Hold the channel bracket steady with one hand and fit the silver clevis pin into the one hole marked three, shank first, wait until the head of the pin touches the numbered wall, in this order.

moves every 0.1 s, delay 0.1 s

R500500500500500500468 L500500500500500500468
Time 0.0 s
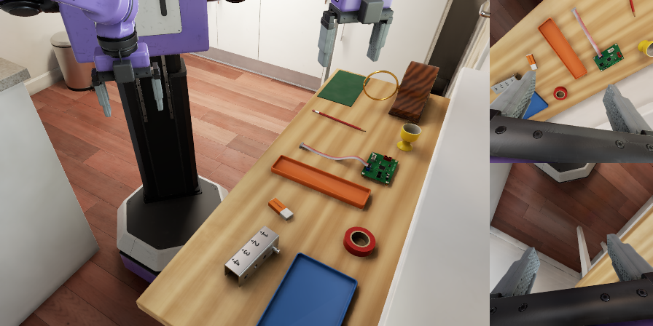C542 R446608408500600500597500523094e366527404 L553581412500600500597500523094e498497469

R500500500499504500500 L497503497500501500500
R500500500498511500500 L494508492500504500500
R500500499497523500500 L487518482500508500500
R500501498495535500500 L479528471500513500500
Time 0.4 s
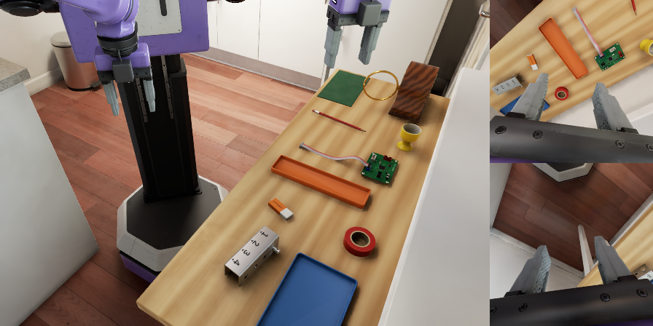C542 R446608407500600499598500517062e366527404 L552582411500600500598500521062e498497468

R501501496494546500500 L472536462500517500500
R501502495493552501500 L469541456500519500500
R502502494493555502500 L467543455500520500500
R502503493493556503500 L467544454499520500500
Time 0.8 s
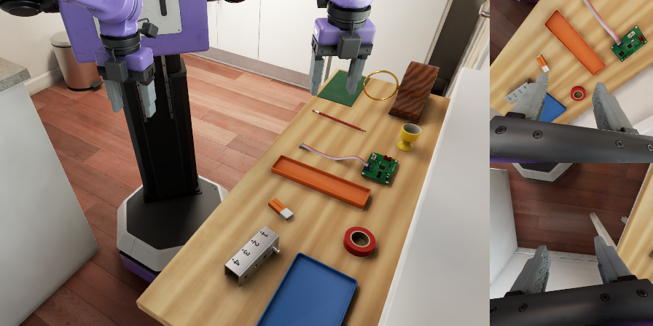C542 R446608407498600494597501477062e368526405 L545591401500600501600500507062e499500461

R503504493493556505500 L466545454499520500500
R503505491494556506500 L466545454499520500500
R504506491495556506500 L466545453499521500500e499531462
R506507490496556506500 L466545453499521500500e498534462
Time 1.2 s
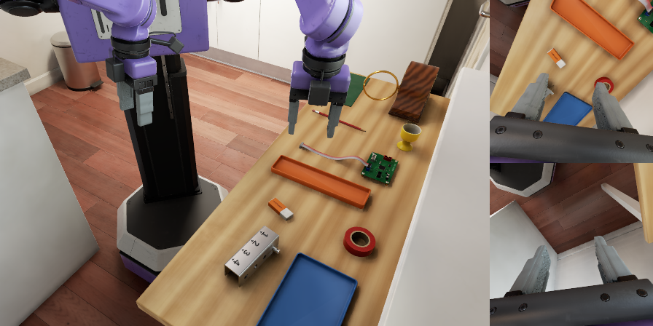C542 R447609404487599491561501421062e375524405 L533607385500600501598500483062e500507450

R507508489497556507500 L465545453499521500500e497537462
R508509488498556508500 L465545453499520500500e497540464
R510510487499556508500 L466545454499520501500e497544465
R512512486500556508500 L466545454499520500500e497548466
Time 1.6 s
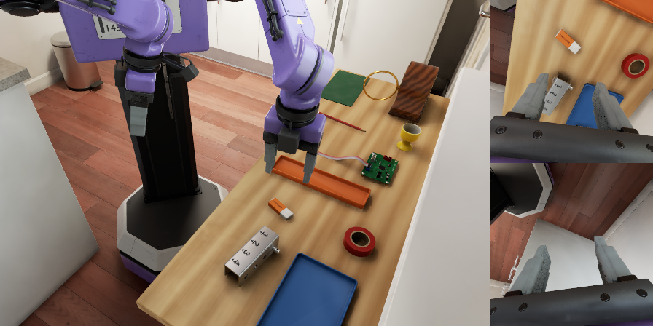C542 R449612401476597500504501400062e383526404 L523621371500600501592500461062e500518438

R514513485501556508500 L466544454499521500500e497552468
R516513483503555507500 L467543454499520500500e497556471
R515512484503548506500 L471538460499518500500
R513510487503538504500 L477530468499514500500
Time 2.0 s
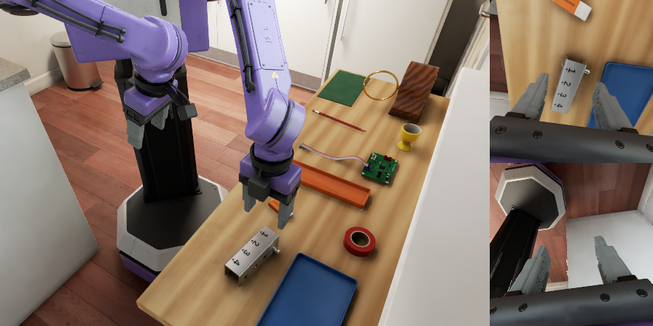C542 R453616396473595518446500416062e391532401 L512635356500600501581500442062e499534428

R508507492502525503500 L485520480499509500500
R504504496501514501500 L491510489499505500500
R502501499
hold
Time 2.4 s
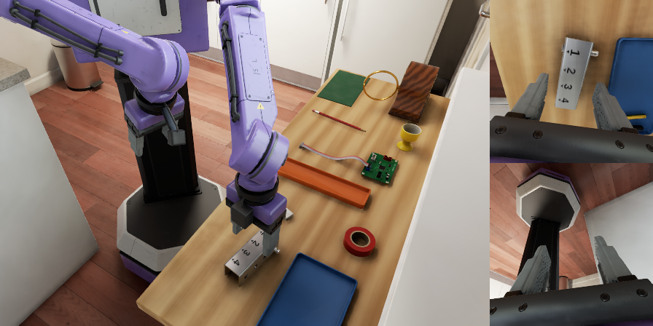C542 R456618393476593527425500434062e393538400 L507641350500600500575500434062e498546423

hold
hold
L500501500
L500507500
L501516500
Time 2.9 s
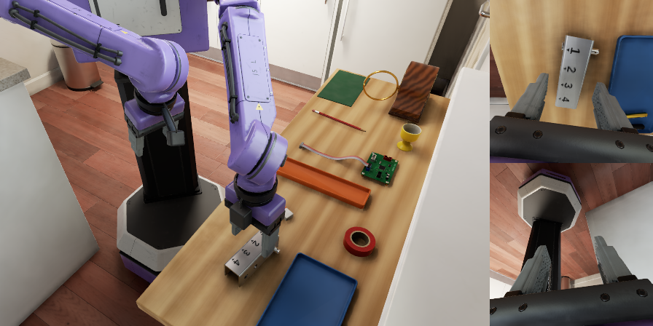C542 R456618393477593527424500435062e393538399 L507642350500600500575500434062e498547423

L501526500
L501533499
L501530500
L500524500
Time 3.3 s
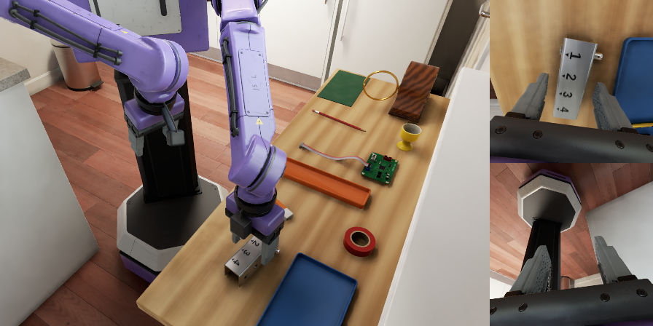C542 R456618393477593527424500435062e393538399 L507649350500600500575500434062e499551422

hold
L500507500
L500502500
hold
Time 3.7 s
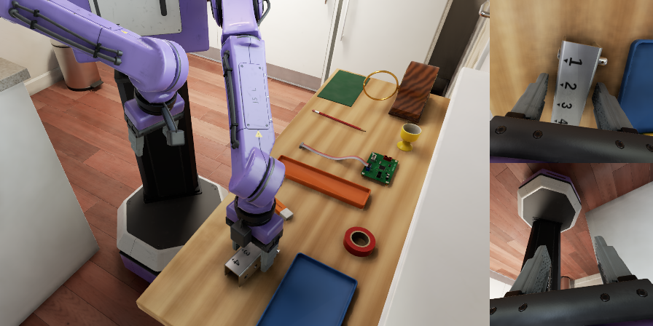C542 R456618393477593527424500435062e393538399 L507654350500600500575500434062e499556421

hold
L500500500500500500460
L500499500500500500460
L500500500500500500460
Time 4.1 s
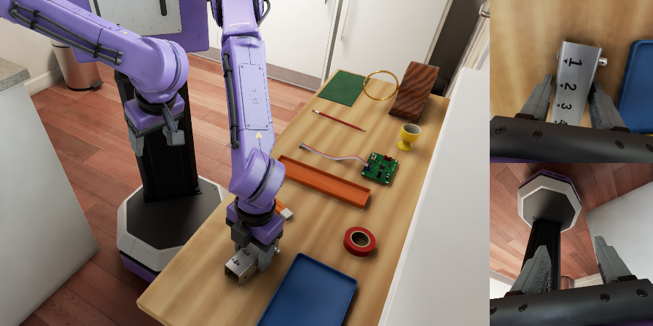C542 R456618393477593527424500435062e393538399 L507654350500600500575500434039e499556421

L500500500500500500490
L499500501500501500490
L498500503500504500490
L496500506500508500500
L494500510500514500500
L492500513500518500500
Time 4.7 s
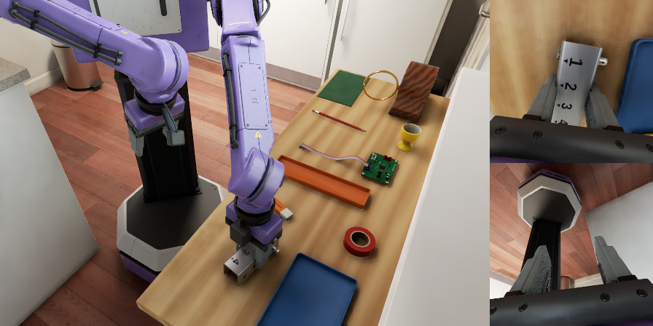C542 R456618393477593527424500435062e393538399 L507654350500600500573500431040e499555422

L490500515500522500500
L489500516500523500500
L490500516500523500500
L491500514500520500500
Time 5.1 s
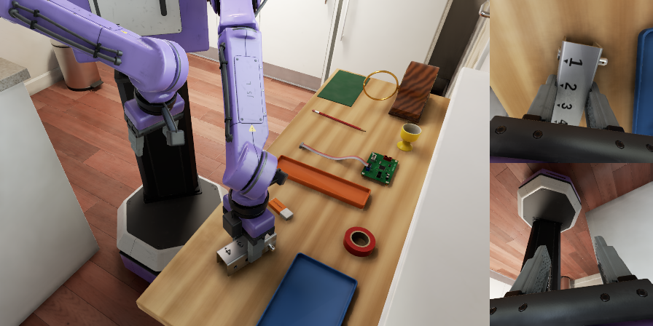C542 R456618393477593527424500435062e393538399 L504654354500600500556500417040e498550422

L493500512501516500500
L495500508501511500500
hold
hold
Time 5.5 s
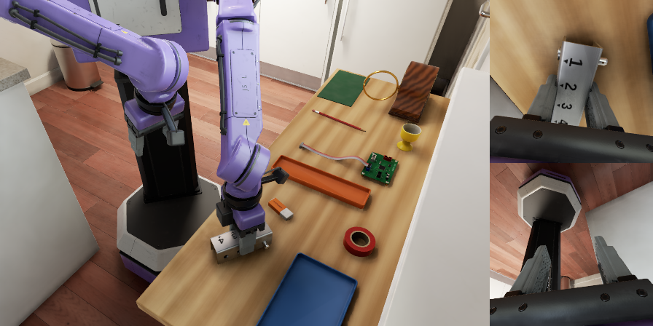C542 R456618393477593527424500435062e393538399 L502654358499600500540500408040e498546423

hold
hold
L500500501500500499516
hold
hold
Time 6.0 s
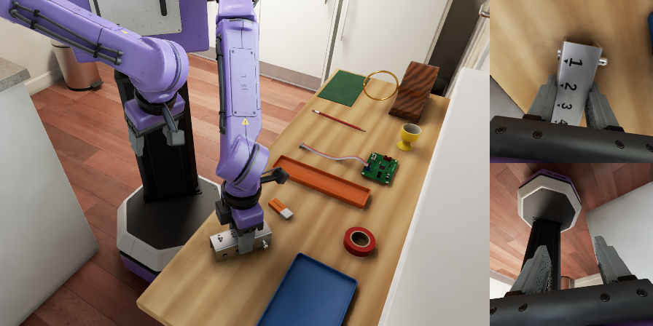C542 R456618393477593527424500435062e393538399 L501654358500600500538500407040e498546423

hold
L500500500
hold
hold
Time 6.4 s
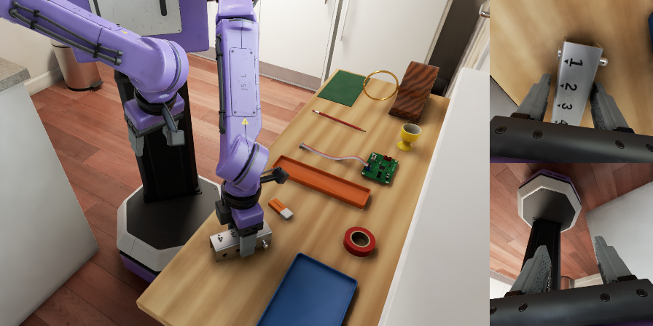C542 R456618393477593527424500435062e393538399 L501654359500600500538500407056e498546424

hold
R500500500500501500500 L500498500
R502502498500506501500 L500492500
R505504495501513501500 L500483501500501500500
R511508489503525502500 L500471502500505500500
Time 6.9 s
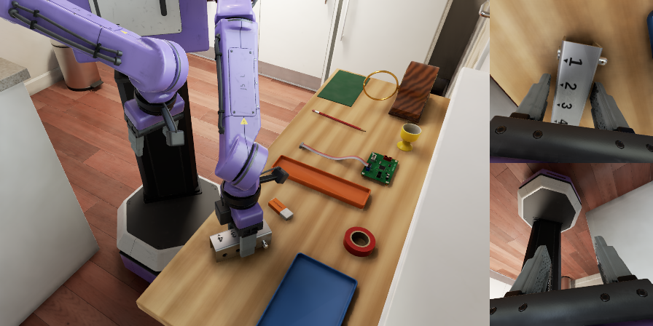C542 R456618393477593527424500435062e393538399 L501654358500600500538500407056e497545424

R517512483505537502500 L501464504500511500500
R523516477506545502500 L503471508499523500500e504473510
R527519473507550502500 L505482512499535500465
R530521469507552501500 L505493515499544499500
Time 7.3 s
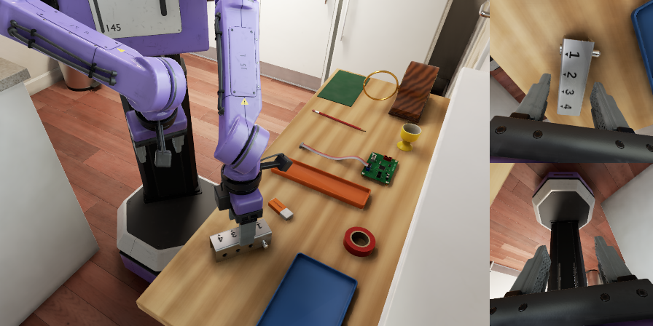C542 R461621388486591538407500464062e395544397 L502644360500600499528499404056e498538426

R532522466507553500500 L506498516499549499500
R534523463507553499500 L506500517499551499500
R535524461507553498500 L506500517498552499500
R536525458506553497500e506532500 L505500518498552499500
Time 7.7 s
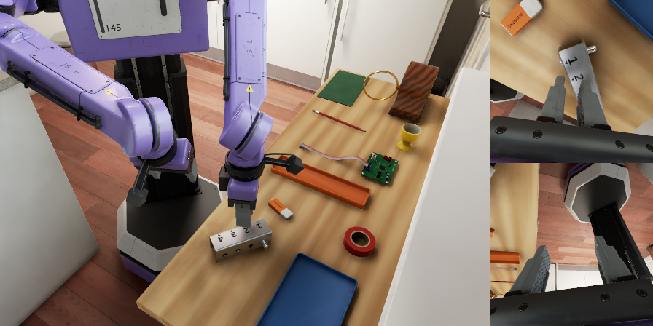C542 R470628378509588547402500519062e397556395 L504643364501600498479498402021e503533429

R537526456506553496500 L505500518498552499500
R537525455505553495500 L505500517498551499500
R535524456504550494500 L505500516499549499500
R529520462503542495500 L504500513499540499500
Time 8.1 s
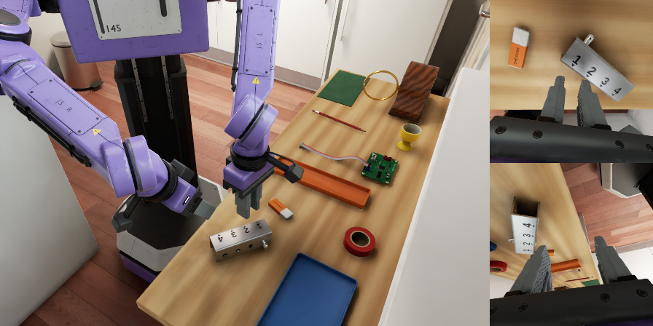C542 R480635367533585541423499564062e400566396 L505643369500600496435497424021e511529432

R522515470501532496500 L503500511499530499500
R514509481500520497500 L501500506499518500500
L501500504
hold
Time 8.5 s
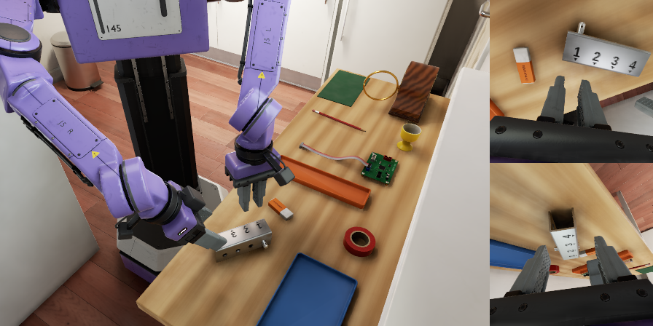C542 R489641355553581524459499591062e401572397 L507643373499600494408497460021e517528435

hold
hold
R500507500 L500506500
R500515500 L500514499
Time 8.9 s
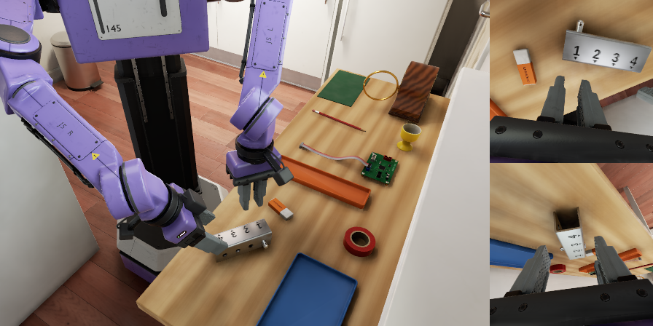C542 R489642354554581522463500593062e401573396 L507643374498600494407496463021e518528435

R500526501 L500524499
R500533500 L501530498
R500530500 L502529496e495520487
R500524500 L502524495e496518489
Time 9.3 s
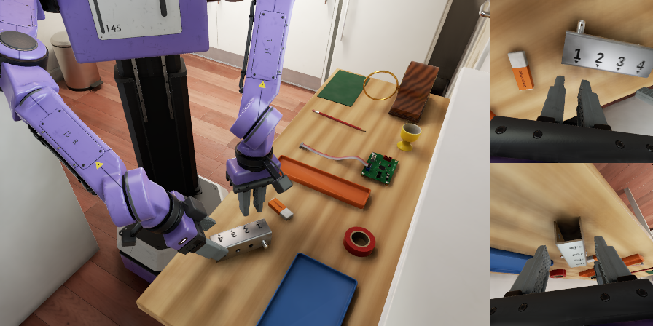C542 R489648354554581522463500593062e403577398 L507649373498600494407496462021e517532432

hold
R499507501 L500507498
R499502500500500500500
L500501500
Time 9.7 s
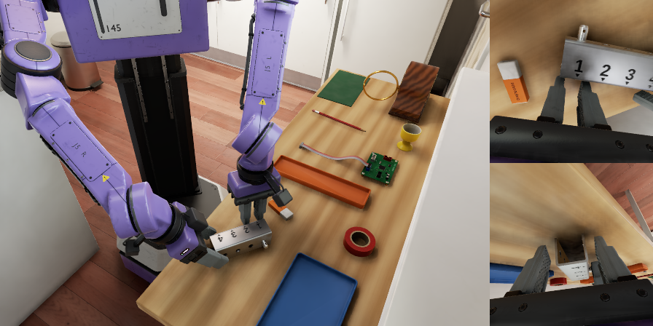C542 R489654354554581522462500593062e406581400 L507655372498600494407496462021e516536430

R500500500
R500500500500500500460
R500500500500500500460
R500500500500500500460
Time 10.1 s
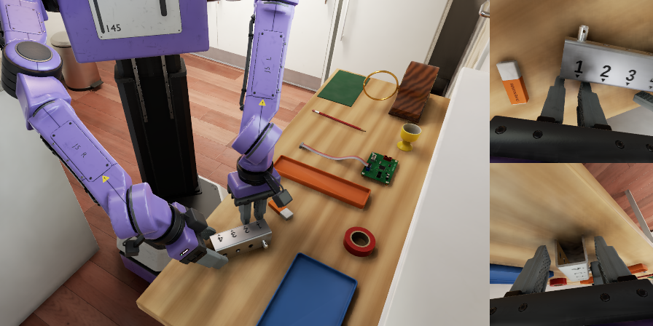C542 R489654354554581522462500593053e406582400 L507655372498600494407496462021e516537430

R500500500500500500490
R500500500500500500490
R500500500500500500490
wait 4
L501500499
L501500497
L502500496
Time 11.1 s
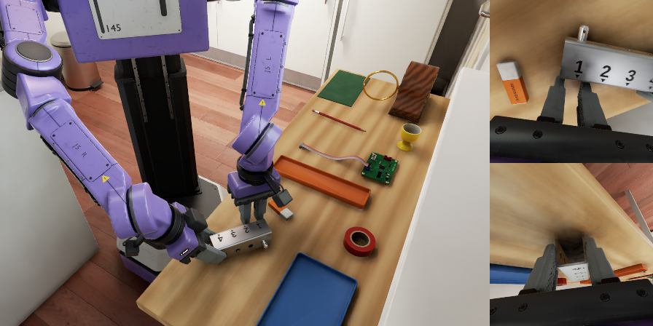C542 R489654354554581522462500593040e406582400 L507655372498600494407496462021e516537430

L502500495
hold
hold
hold
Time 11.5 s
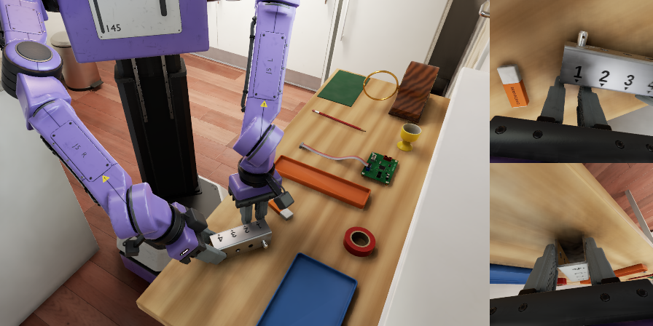C542 R489654354554581522462500593040e406582400 L508655371498600494407496462021e517538429

hold
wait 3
L500500500500501500479
hold
hold
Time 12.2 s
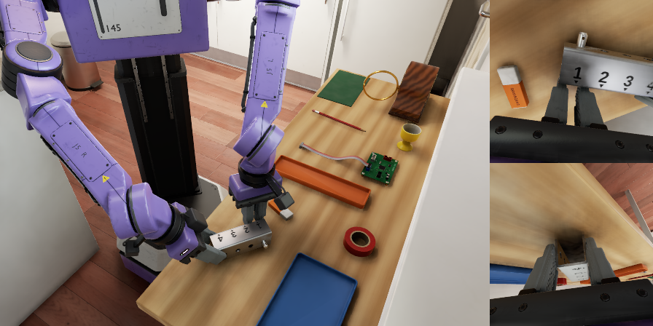C542 R489654354554581522462500593040e406582400 L508655370498600494407496463015e517538429

hold
L499500501
L499500503
L497500506
L495500512
L492500519
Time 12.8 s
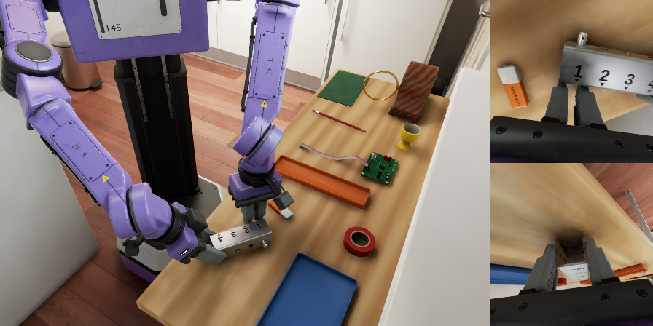C542 R489654354554581522462500593040e406582400 L508655371498600494407496463015e517537430

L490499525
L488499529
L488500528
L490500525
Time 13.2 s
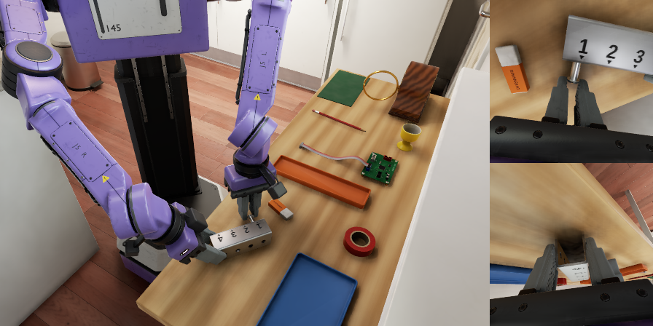C542 R489654354554581522462500593040e406582400 L505655378498600494407496463015e515533431

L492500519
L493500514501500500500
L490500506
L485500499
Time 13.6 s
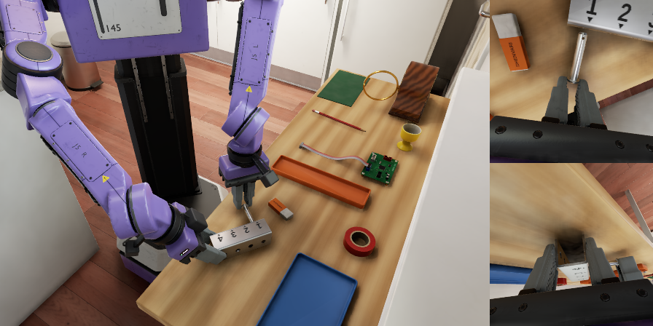C542 R489654354554581522462500593040e406582400 L502655385498600494407496463015e513530432

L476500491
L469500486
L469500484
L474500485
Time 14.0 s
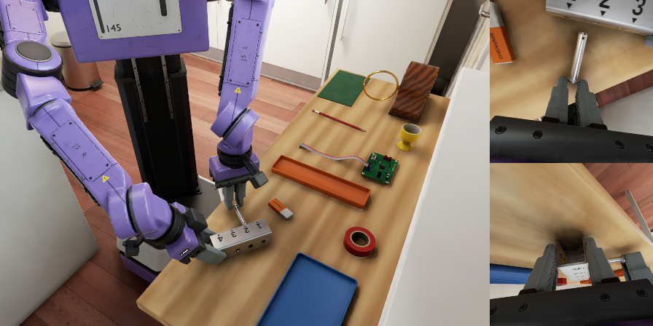C542 R489654354554581522462500593040e406582400 L496655383498600495407497463015e509530431

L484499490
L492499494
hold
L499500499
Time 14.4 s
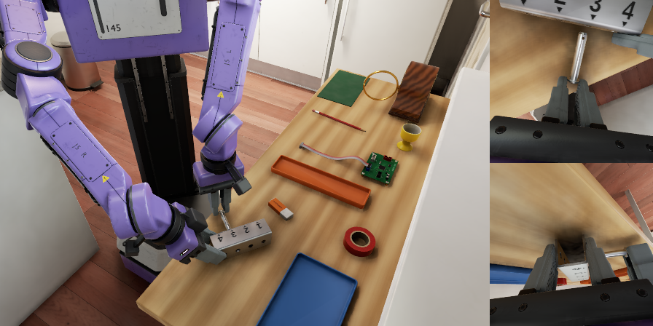C542 R489654354554581522462500593040e406582400 L489655379498600495407497463015e505532429

hold
hold
L501500499499499500500
L501500497
L502500496
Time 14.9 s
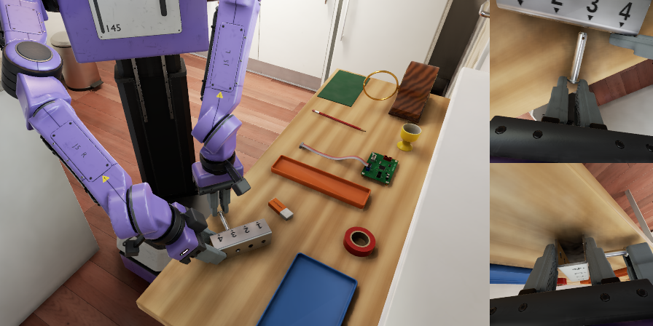C542 R489654354554581522462500593040e406582400 L489655379498600495407496463015e505532429

L502500494
L502500495
L502500495
hold
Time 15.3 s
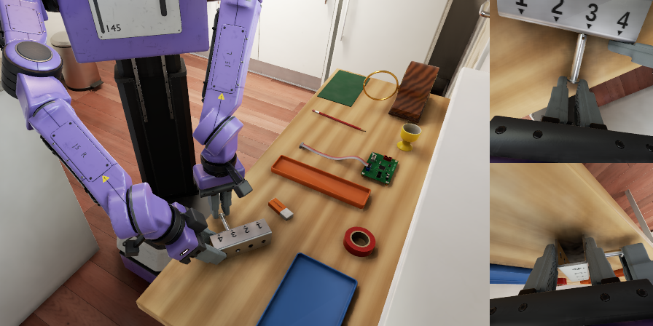C542 R489654354554581522462500593040e406582400 L490655378498600494407496462015e506533429

hold
hold
hold
L502500496
L504500492
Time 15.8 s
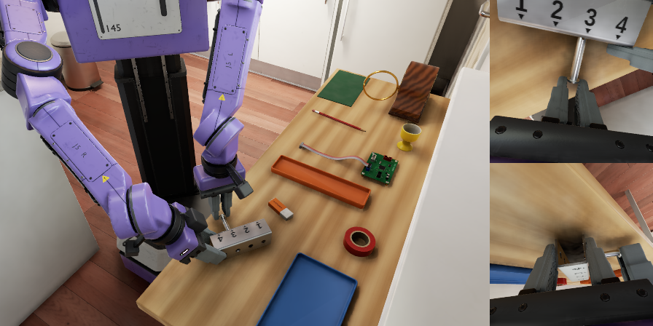C542 R489654354554581522462500593040e406582400 L490655377498600494407496462015e506533429

L506500486
L507499483
L507500482
L507499483
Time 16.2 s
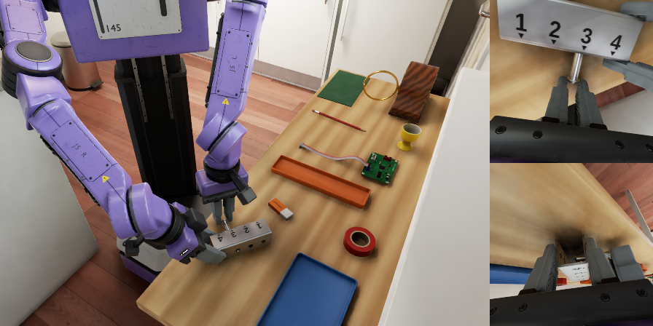C542 R489654354554581522462500593040e406582400 L492655373498600494407496462015e507535428

L506500485
L506499487
L505500488
L505500489
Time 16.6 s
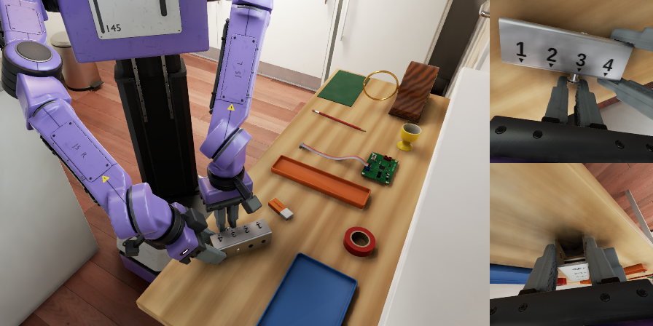C542 R489654354554581522462500593040e406582400 L494655368498600494407496462015e509539427

L504500490
L503500493
hold
hold
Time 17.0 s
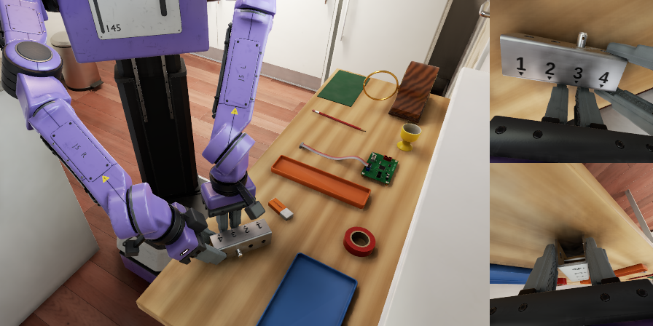C542 R489654354554581522462500593040e406582400 L495655365498600494407496462015e509541426

hold
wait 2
L500500499499500499510
L500500499499500499507
hold
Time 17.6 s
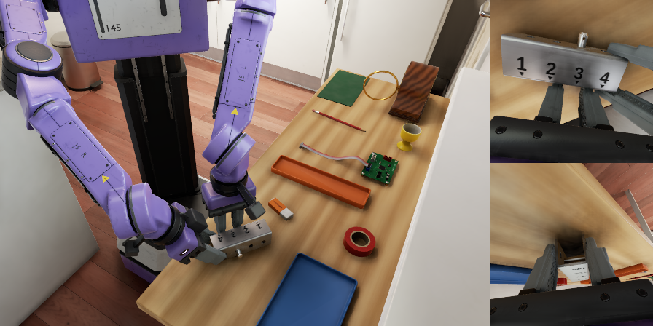C542 R489654354554581522463500593040e406582400 L495655365498600494407496462024e509541426

L500499499500500500500
R500500501500500500522 L499499502
L498499507
L497496512
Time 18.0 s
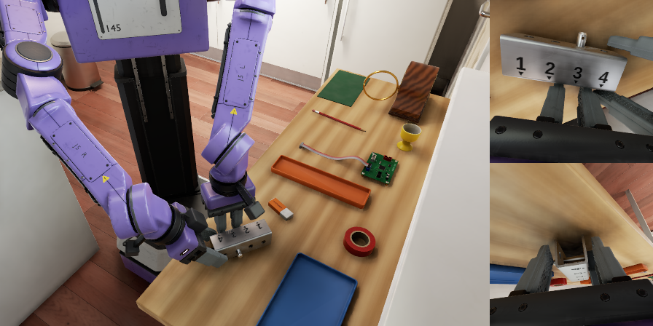C542 R489654354554581522463500593062e406582400 L495655365499600494407497463022e509541426

L497491515e495483506
R500494500 L498482517
R500485500 L500471520
R500469500 L503461523
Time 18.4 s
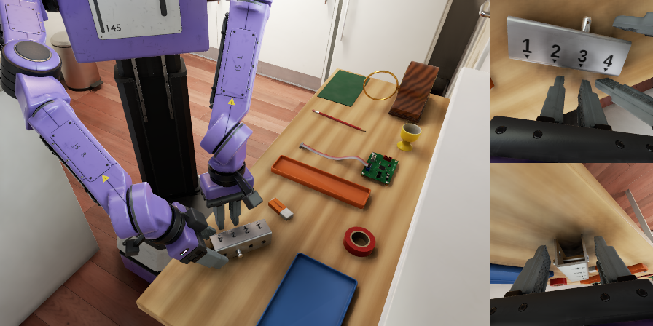C542 R489654354554581522463500593062e405581400 L494652370499600494407496463022e508536428

R500452500 L504454526
R500445500 L504456526500500500540
R500449500 L503463522501500500540
R499463501 L502475515501500500540
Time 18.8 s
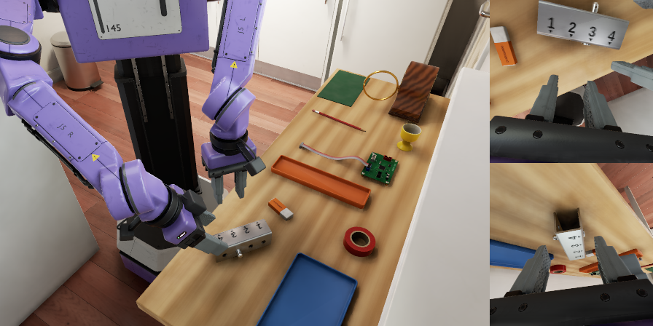C542 R489642354555581522463500593062e401573396 L495640376499600493407496463037e510524435

L501486508501500500532
R500491500
hold
hold
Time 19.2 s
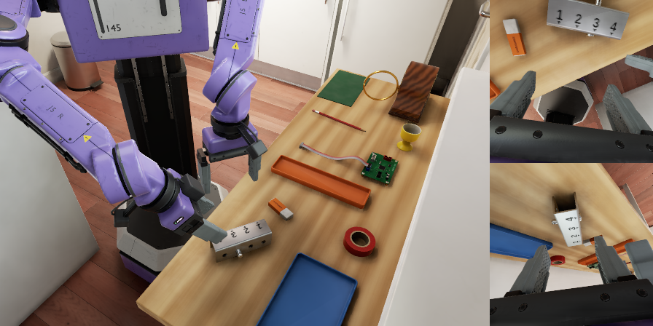C542 R489633354554581522463500593062e398567395 L496634380499600494407497463094e511518440

hold
L500500500
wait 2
R500507500 L499505497500500500460
R500515500 L499510494500500500460
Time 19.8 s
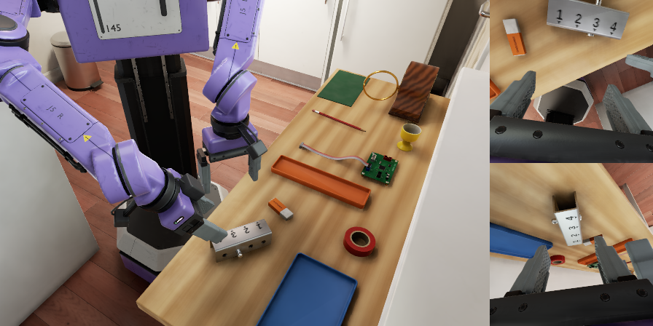C542 R489633354554581522463500593062e398567395 L496634380499600494407497463094e511518440

R500530500 L498519489500500500460
R500541500 L497527484500500500460
R500546500 L496533480500500500461
R500545500 L496536478
